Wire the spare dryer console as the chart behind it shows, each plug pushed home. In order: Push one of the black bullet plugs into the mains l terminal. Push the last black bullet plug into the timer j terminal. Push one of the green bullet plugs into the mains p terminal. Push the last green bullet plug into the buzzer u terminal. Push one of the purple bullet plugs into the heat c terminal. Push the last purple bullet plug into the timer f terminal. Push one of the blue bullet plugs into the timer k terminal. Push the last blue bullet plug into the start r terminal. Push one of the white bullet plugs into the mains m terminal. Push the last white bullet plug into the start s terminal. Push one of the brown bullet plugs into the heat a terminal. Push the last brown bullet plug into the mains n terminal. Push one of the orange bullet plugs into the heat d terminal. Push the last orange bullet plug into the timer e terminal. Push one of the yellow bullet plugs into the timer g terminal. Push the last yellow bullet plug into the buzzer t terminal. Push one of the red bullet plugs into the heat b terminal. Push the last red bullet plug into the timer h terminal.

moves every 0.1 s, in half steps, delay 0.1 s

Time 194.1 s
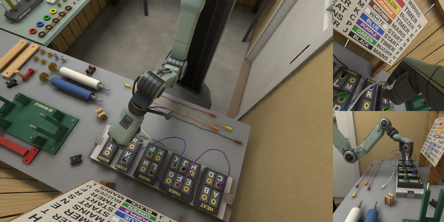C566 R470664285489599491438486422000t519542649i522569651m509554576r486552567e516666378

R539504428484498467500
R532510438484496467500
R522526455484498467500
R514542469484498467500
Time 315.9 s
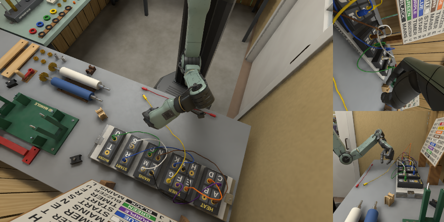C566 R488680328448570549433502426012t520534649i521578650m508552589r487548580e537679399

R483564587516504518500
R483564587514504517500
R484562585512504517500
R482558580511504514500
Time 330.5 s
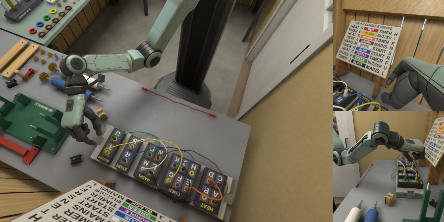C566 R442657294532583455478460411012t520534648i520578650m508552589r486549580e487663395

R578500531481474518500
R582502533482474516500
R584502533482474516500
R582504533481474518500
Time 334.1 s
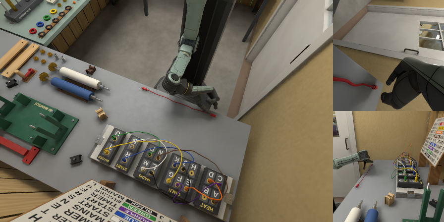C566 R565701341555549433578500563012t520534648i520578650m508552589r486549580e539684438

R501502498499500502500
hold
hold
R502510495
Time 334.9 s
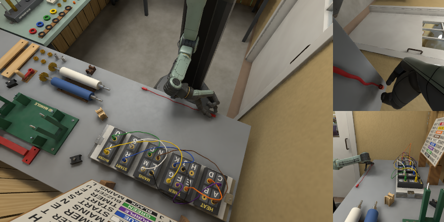C566 R567707339554550432578500562012t520534648i520578650m508552589r486549580e539684437

R501512498
hold
hold
Rt500502500i500497500
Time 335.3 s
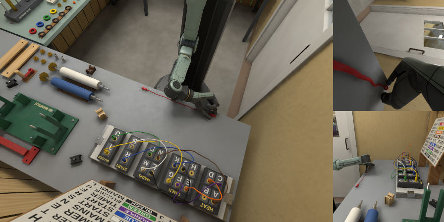C566 R567709338554550432578500562011t520535648i520578650m508552589r486549580e539684437

Rt500506499i501493499m500500497r500500497
Rt500508498i501491498m500500496r500500496
Rt500507499
Rt500502500i500498499m500500496r500500497
Rt500499501i500501500m500500496r500500497
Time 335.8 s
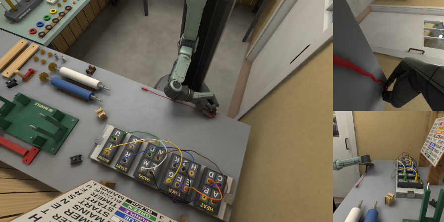C566 R567709338554550432578500562003t519540648i521572649m508552585r486549576e539684437

Ri500500501r500500497
Rr500501498
Rt500501500i500499500
Rt500503500i500498500
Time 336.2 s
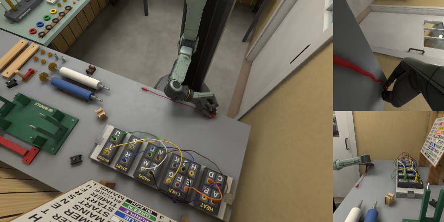C566 R567709338554550432578500562004t519539648i521572650m508552582r486549573e539684437

Ri500497499m500501500
Rt501504499
Rt501505499i501495499m500501499r500500499
Rm500500498r500501498
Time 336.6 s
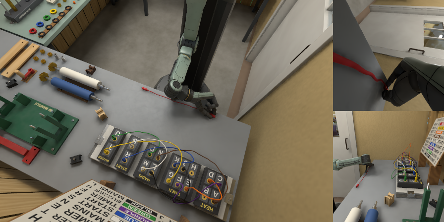C566 R567709338554550432578500562002t520541648i521572650m508553581r486550573e539684437

Ri501494499m500500497r500501497
hold
Rt500504499
Rt500505499i501494498
hold
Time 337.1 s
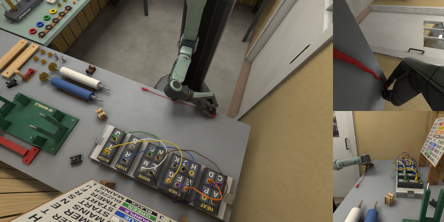C566 R567709338554550432578500562001t519542648i521571650m508553579r486551570e539684437

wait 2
R500498500
R500494500
R501484498t501504499i501495499
R499476497500502500500t500502499i500497499m500500501r500500501
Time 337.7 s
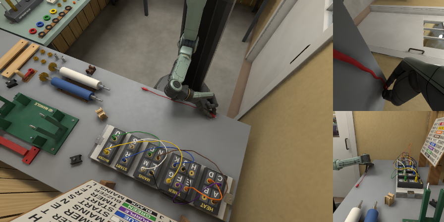C566 R567707338554550432578500562001t520542648i522571650m508553579r486551570e539685437

R495472491499508497500m500500502r500499502
R493470481497514497500
R488476468497522497500m500500502r500499502
R486484458496528494500
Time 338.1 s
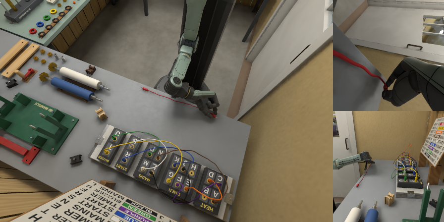C566 R565701334547549426585499553002t520541648i521571650m508553580r486550572e539684438

R484490453494534493500
R480490452493536492500
R481490450493536492500t500504499i500496499
R481492450493538492500i501495499r500501499
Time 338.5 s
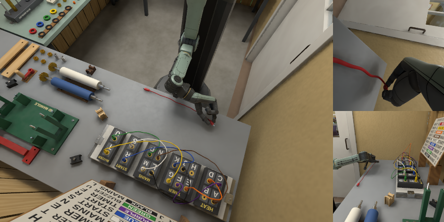C566 R560699322529543415595496530002t520541648i521571650m508553581r486549572e540684441

R481492450493538492500t501505499m500500499
R484492449493538492500i501494499m500500498r500501498
R484492449494538495500
R482492448494536495500t500505499m500501498r500500498
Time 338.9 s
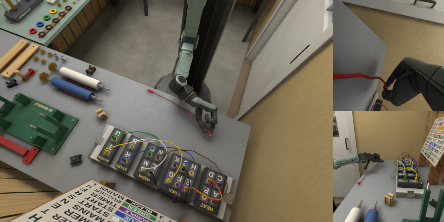C566 R555697310505539408600491502001t520541648i522570650m508553580r486551571e540684443

R482492448493536492500t500506499i501494498
R482492448493538492500
R483492446494538493500
R484492447494536495500
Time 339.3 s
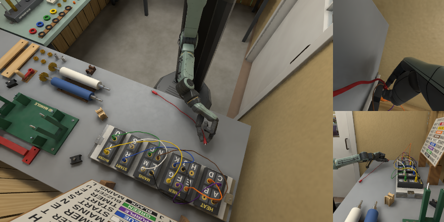C566 R550695298481535408596485475002t520542649i522570650m508554578r486550569e538684442

R486492454494532495500
R488492459494528495500
R490494465495524496500
R493494471497520497500
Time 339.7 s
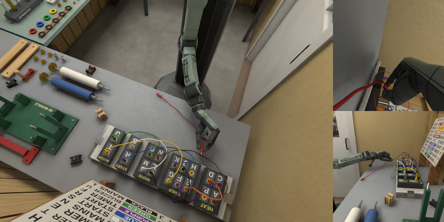C566 R546693289463533413587480455002t520542649i522570650m508554578r486550569e537685436

R494496475497516497500
R495496478496516498500
R494496480496516498500t500504499i501496499m500499500
R496498480497514497500i500496499m500499502r500500502
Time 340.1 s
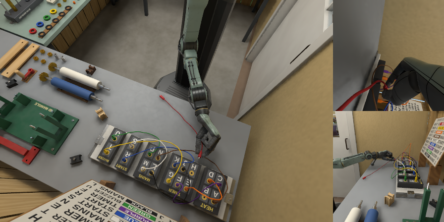C566 R544692284453532418580477445002t520542649i522570650m508554578r486550569e538685432

R495496482497514497500t500503499
R496498485499514497500m500500503r500499503
R496498485499514497500m500500502
R496496485497514497500
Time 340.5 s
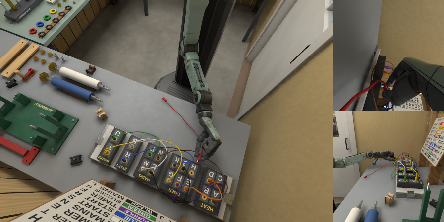C566 R543692280445532423574475437002t520541649i521571650m508553581r486550572e538684428

R496498485497514497500
R499500488497516497500
R500498491497518497500
R499498493497520497500
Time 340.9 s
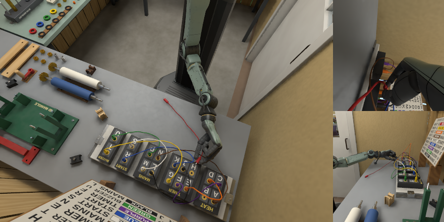C566 R542691277436532430563471428002t520541649i521571650m508553582r486549573e540684423

R501498494497524497500
R502498495495530496500
R502500495494534493500
R504498495493536492500
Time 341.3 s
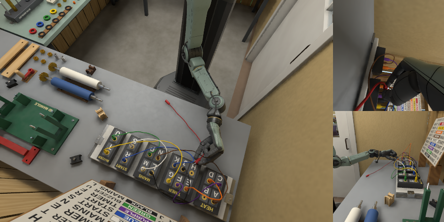C566 R542691277422533446543465417002t520541649i521570650m508553582r486549573e543683416

R504498495494538493500t500505499i501495499
R502500495494538493500i501494498m500500499r500501499
R502500495494536493500t500506498m500500498
R502498495496536494500t500507498i501493498r500501498
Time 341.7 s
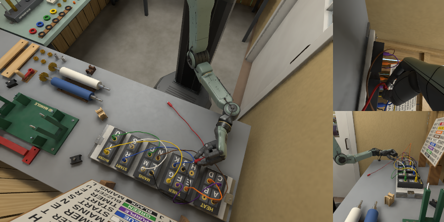C566 R542691277413534465520460411001t520541649i522570650m508553581r486550572e550680404

R502498495497536492500m500500498
R502500495495536491500m500500498r500500498
R501500494494536493500
R501498492494536493500
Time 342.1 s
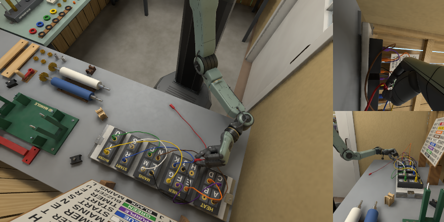C566 R542691277408538488493456411001t519542648i522570650m508553579r486550570e558673390

R501498492495536491500
R499500493497532492500
R499504493498526495500
R497510492497518497500
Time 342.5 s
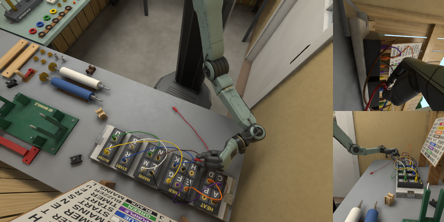C566 R542692276410543509470453417001t519542648i521570650m508553578r486550570e565661375

R496512494499510497500
R498510495
R499506497t501505499i501494498
Rt500504500i500496499m500500501r500500501
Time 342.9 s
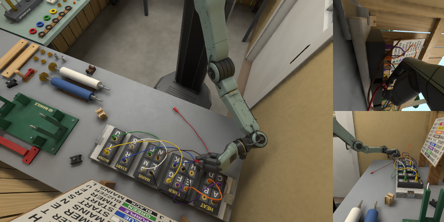C566 R542694275411544513465453419001t519542648i522570650m508553578r486550570e567657370

Rm500500502r500500502
Rt500505499m500500503
Rr500499502
hold
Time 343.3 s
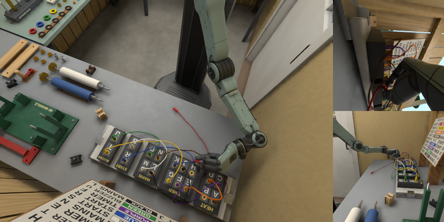C566 R541694275411544513465453419001t519542649i521571651m508553581r486550572e567658371

hold
R501502498499500497500
Rt501503499m500500501r500500501
R499502497497498497500i501496499m500500502
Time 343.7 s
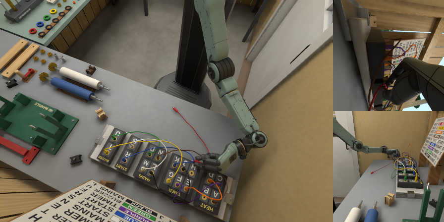C566 R542694275411545513465453419001t518542649i521571651m508553581r486549572e567657371

R498504499497498497500t502502499i501497499r500500502
R498504499497498497500m500500502r500500502
R499506497m500500502r500500502
R499506497500498496500i500498499
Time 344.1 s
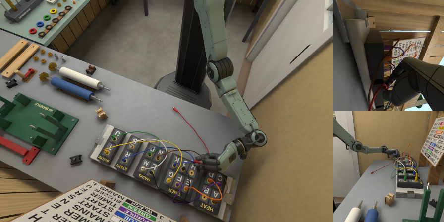C566 R542694275412547510465453419002t519541648i522571650m508553584r486549575e566659372

Rt502502500m500500502r500499502
hold
hold
Ri500498500
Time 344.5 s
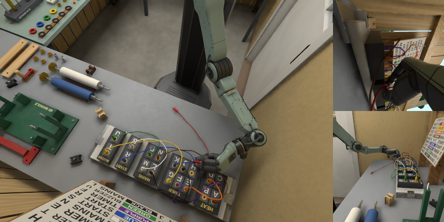C566 R542695274413548510465453419002t519541649i521571650m508553586r486548577e566659372

Rt501504499i500497499m499500501
R500498500t501507498i501493498m500500499r500501499
R501496503t501508498m500500496r500500497
R501484507498500499500i501493498
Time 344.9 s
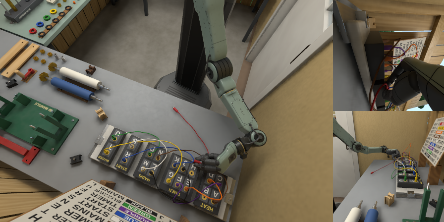C566 R542695275413548510465453419001t519541649i521570650m508553585r486549576e566660373

R504468511497500497500m500500496r500500497
R504452511498500490500t501508498i501492498m500500496r500501497
R501440507496498485500t501509497i501491497r500501497
R499430502494498480500t502511497i502489497m500500497r500501497
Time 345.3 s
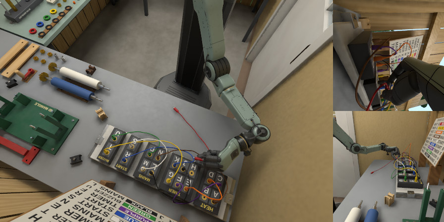C566 R542685276417555508462454420001t519542649i521570650m508553580r486549572e564664377

R497428497493498473500t502513496i502488496m500500497r500501497
R498436486491498467500t502514496i502487496m500501497r500501497
R497456477491498465500t502515495i503485495r500501498
R497474468491498467500r500501499
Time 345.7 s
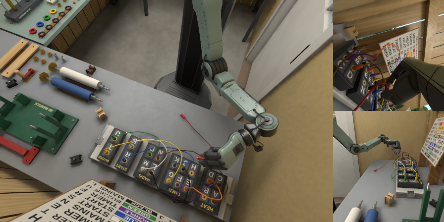C566 R543672274432574502453459422000t520542648i522570650m508554576r486551568e562663375

R498488462491498467500t502513496i502487495m500500499r500501499
R498494460490496465500t501507498i500492497
R496496461490496465500
R496498461490496465500t501508498i501491497
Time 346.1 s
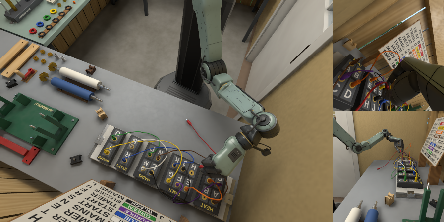C566 R543671265454589495445467423001t520542648i522570650m508554576r486552567e558660370

R497496459490498465500t501510497i501489497
R497498459489498466500t501512496i502488496
R498498460489496466500t501514496i502486496
R498498462490496465500t502515495i503485494
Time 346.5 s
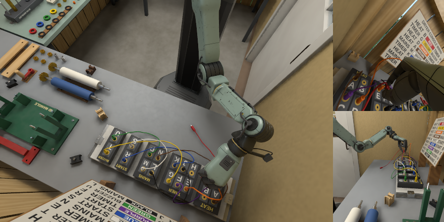C566 R544671255479597487439477424000t520543648i521570650m508554575r486552567e553657365

R496498461490496465500
R494500460490496465500
R496502461490496465500i502485495
R496508465490496465500
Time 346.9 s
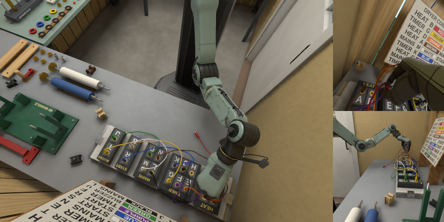C566 R544671246506598480437488423000t520543648i522570650m508554575r486552567e547654361

R495518472490498465500
R494530480490498465500
R494544489489496466500
R495552496491498472500
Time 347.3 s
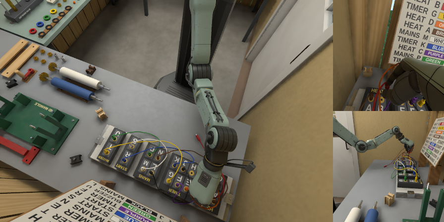C566 R544677240532591474437500422000t520543648i522570650m508554575r486552567e540656363

R496552500492498479500
R497544503495498487500t501512497i502487496
R499532502t501514496i502486495
R500518500499500497500t501512496i502487495
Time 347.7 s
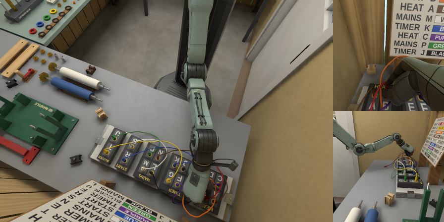C566 R544686240542586471438504422000t519543648i522570650m508554575r486552567e537660366

Rt501508498i501491498
Rt501507498i501493498
Rm500500501r500500501
hold
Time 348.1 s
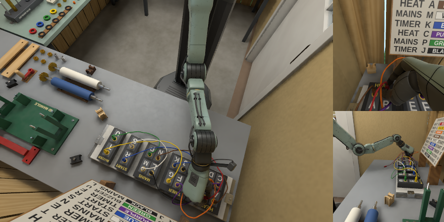C566 R544687240543586471438504422001t519542648i522570650m508554576r486552567e537660367

hold
R501506503502500496500
R503512503502500495500
R502514501
R500512500
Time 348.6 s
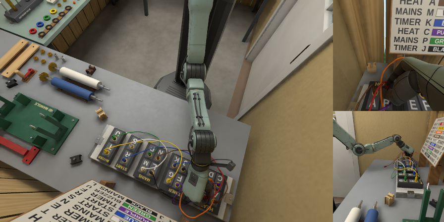C566 R545689241545585472438506422001t519543648i522570650m508554576r486552568e536660367

R500510500
R499512502t500509498i501490497
Rt501510497i502489497
Rt501512497i502487496r500500499
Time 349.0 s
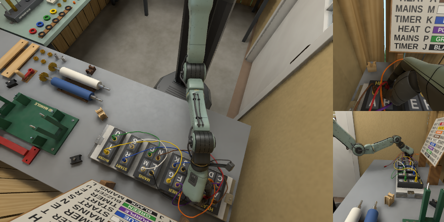C566 R545690241545585471438506422000t520543649i522570650m508554576r486552568e536660367

Rt501514496i502486496
R500508500t501515495i502485494m500500499
Rt501520493i503480492m499500500
R500510500t503532486i506468485m500500501r500500501
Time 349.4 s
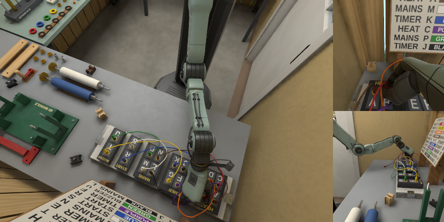C566 R545690240545585471438506422000t520543649i522570650m508554576r486552567e536660367

Rt505541480i508460479m500500501
R499514502
R499518502i508460478m500500499
R501522503r500500499
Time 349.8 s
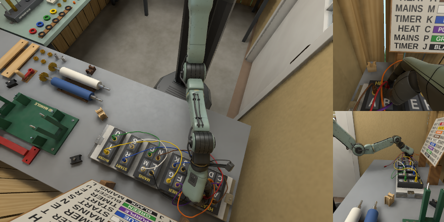C566 R545690240545585471438506422000t520544648i522569650m508554577r486552568e536660367

R501526503
R501530503503500499500
R501534503
R501536503
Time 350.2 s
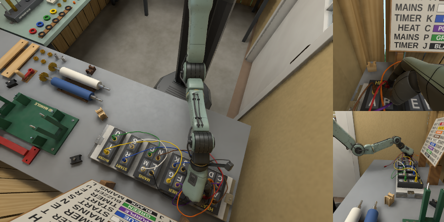C566 R545692240545584470438506422000t520544648i522569650m508554576r486552567e536661368

R501532503
hold
hold
R501528503t504536483i507464481m500500501r500500501
R501524503502500501500t501519492i503481491m500498504r500498505
